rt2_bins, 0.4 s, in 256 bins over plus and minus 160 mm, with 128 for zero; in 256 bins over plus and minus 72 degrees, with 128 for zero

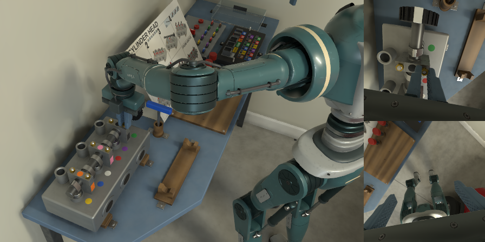R 341 -86 415, 0 0 -100, 0 -100 0, 110. L 282 574 170, 0 0 -100, -82 -58 -1, 12. Base. Camera -415 815 942, 59 -37 -72, -47 -88 7

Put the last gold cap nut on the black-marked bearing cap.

0 128 128 128 128 128 128 0 128 128 128 128 128 46 254 128 128 128
